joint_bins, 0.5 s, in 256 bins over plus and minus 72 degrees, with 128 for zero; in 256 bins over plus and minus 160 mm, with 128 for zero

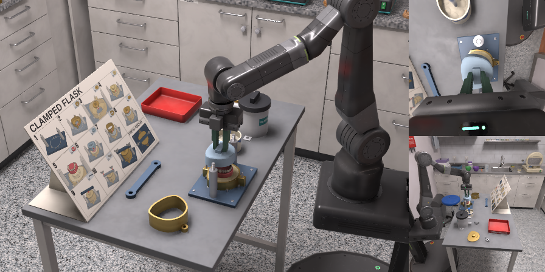R joints -34 19 90 0 70 133, 443 181 128, 0 0 -100, -99 16 0, 17. Torso joints 368. Camera 141 1516 1063, 21 -81 -55, -97 -25 -1

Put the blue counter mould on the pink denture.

127 128 132 128 124 129 1 128
